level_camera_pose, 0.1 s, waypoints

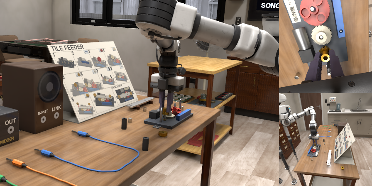R 110 315 1167, 0 100 0, 87 0 -50, 17. Base. Camera 373, 1 22 98, 100 -5 0
R528579542500600500587500450017 B500500500

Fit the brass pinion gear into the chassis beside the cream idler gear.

R528580542500600500586500450000 B499500500
